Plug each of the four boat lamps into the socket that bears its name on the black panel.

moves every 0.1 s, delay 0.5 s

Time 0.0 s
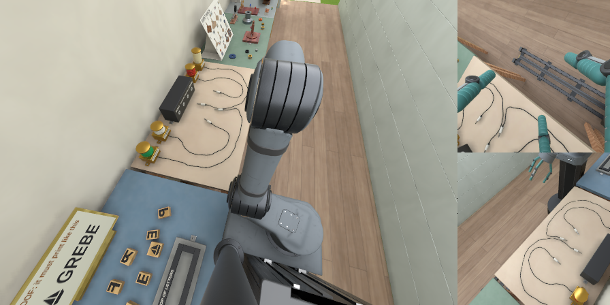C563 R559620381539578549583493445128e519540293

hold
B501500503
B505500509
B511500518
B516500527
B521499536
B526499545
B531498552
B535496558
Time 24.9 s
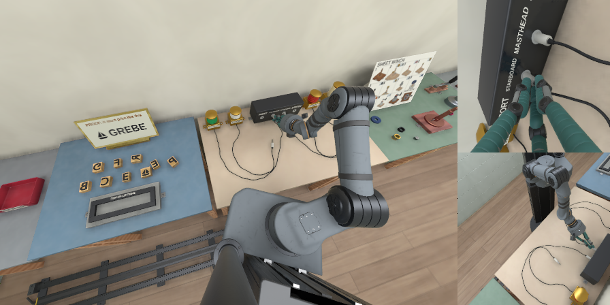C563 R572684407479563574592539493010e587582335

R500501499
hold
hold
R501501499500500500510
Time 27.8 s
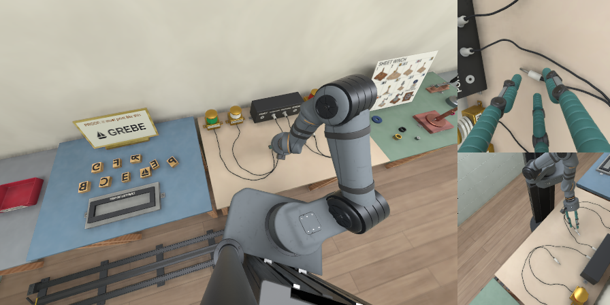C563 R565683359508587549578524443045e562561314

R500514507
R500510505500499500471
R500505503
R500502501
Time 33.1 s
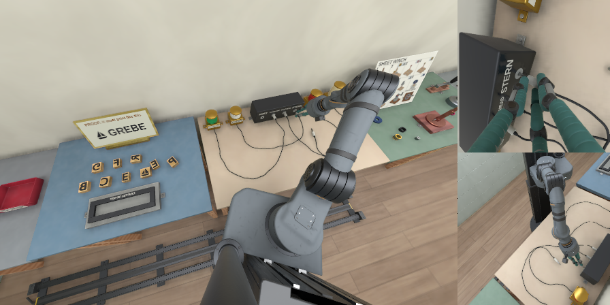C563 R609682415486586549595526482019e602576343

R500500501500500500510
R500500501500500500506
hold
hold
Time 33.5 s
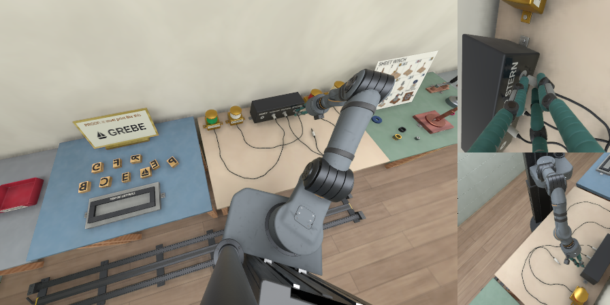C563 R609682418486586549595526482019e601577344

R500500500501500500500
R500500498506500502500
R500501495511500504500e518504482
R502501492514500504500e522510475
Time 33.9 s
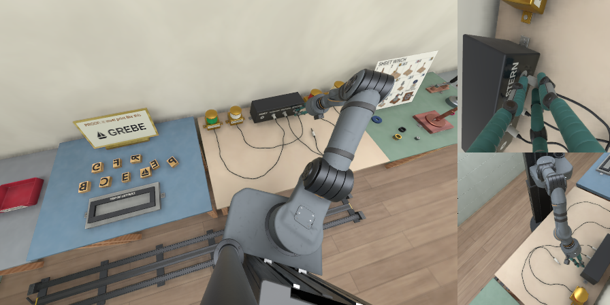C563 R608681418486586549595526482025e601577344

R503501491516500504500
R503502493517500504500
R502502495517500504500
R502501497512500503500
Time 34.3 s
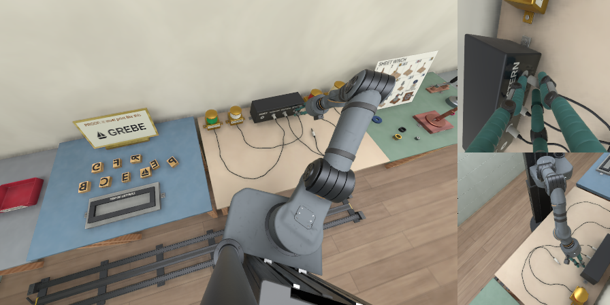C563 R608682417484583554594528484025e605578340

hold
hold
R499500500500500500475
hold
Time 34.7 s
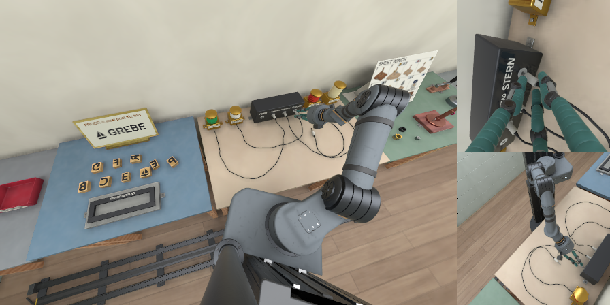C563 R609682415480570569593536490025e611583333

hold
hold
hold
hold
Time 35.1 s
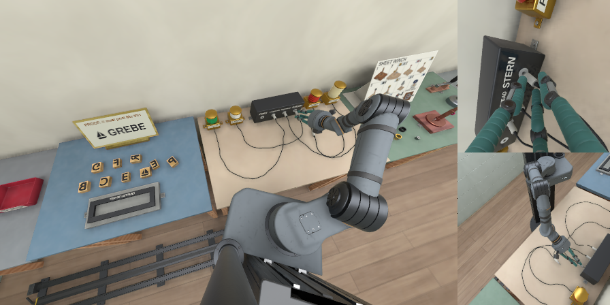C563 R609682414479562576592539494025e614587330

hold
R499500503
R499500506
R498500510
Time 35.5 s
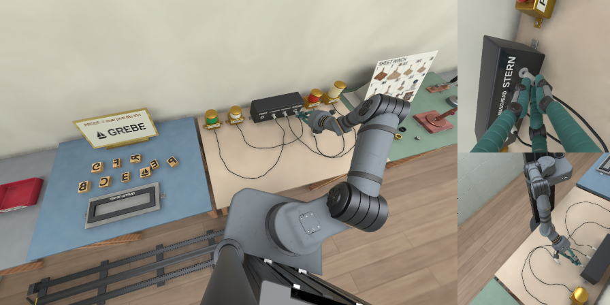C563 R609682413479562576592539494011e614587330

R497500513501500500500
R496500514
R496500514
R497499514
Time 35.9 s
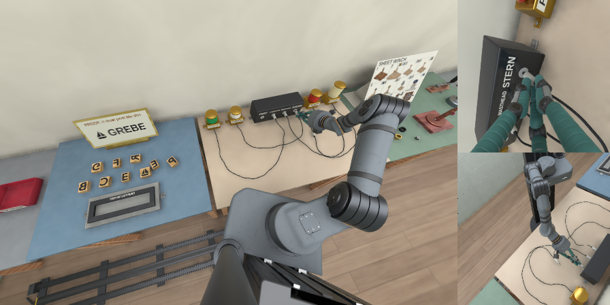C563 R609682414479562576592539494010e614587331

hold
hold
R498500509
R499500505
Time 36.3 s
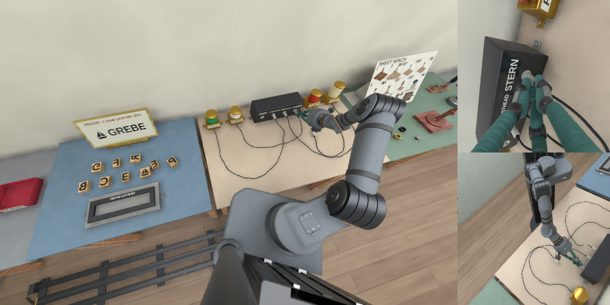C563 R609682417478562575592540494010e613588333

R500500501
R500500499
R500500499
hold
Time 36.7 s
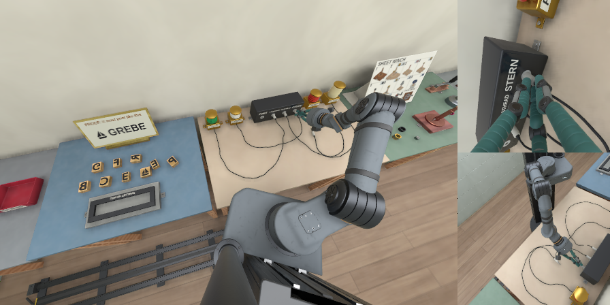C563 R609682417478563575592540493010e612587334

hold
R500500499500500500510
hold
hold
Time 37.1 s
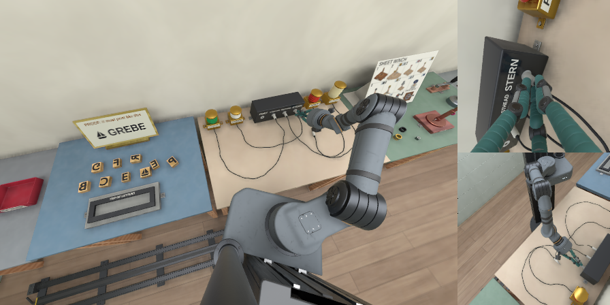C563 R609682416479561576592539494010e613587332

hold
R500500500
hold
hold
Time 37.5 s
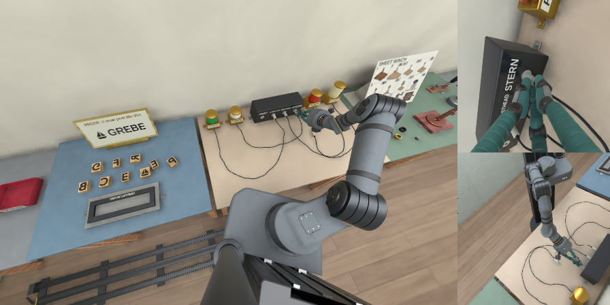C563 R609682416479561576592540494012e613588332

hold
R502493495497500499504
R504487489494500499512
R508483480491501498500
R514484472489502498510
R520493466489504498500
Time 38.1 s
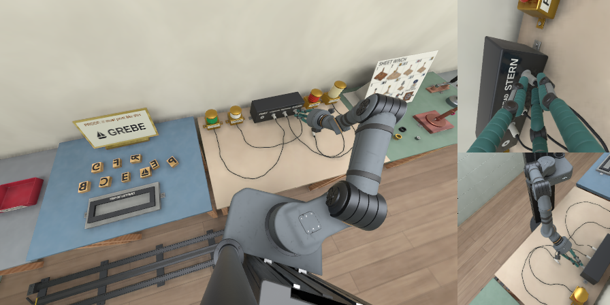C563 R609682416479561576592539494020e613588332

R525504463491505498505
R527509462492506499500
R527510462492506499505
R525509465492505499500
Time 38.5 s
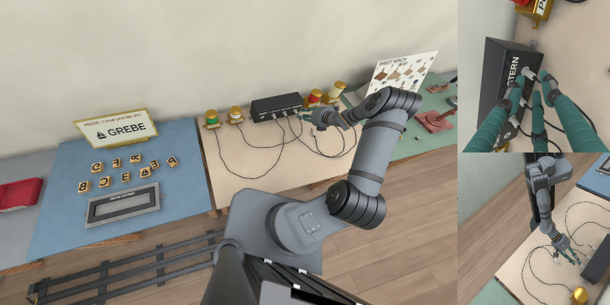C563 R613676407482571568593536488036e613575327

R522509468492505499500
R517507476494504499500
R511504484496502499500
R506502492498501500500
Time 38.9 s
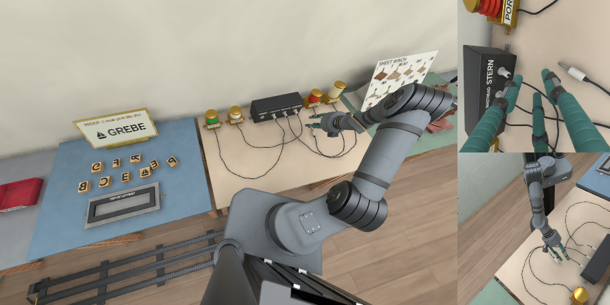C563 R624678391490579560592531475044e617570320

hold
hold
hold
R499507504500501499493
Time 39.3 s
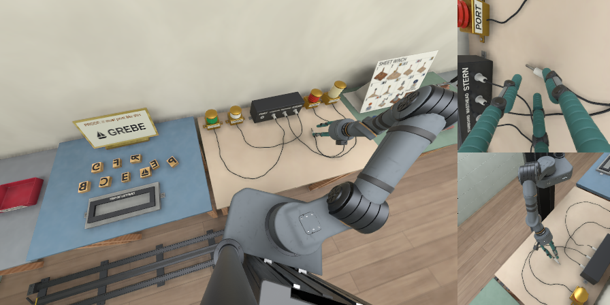C563 R632681381494584554591527468044e620569317

R498515508500502499485
R498519510500502500500
R498520510500502500500
R499516509
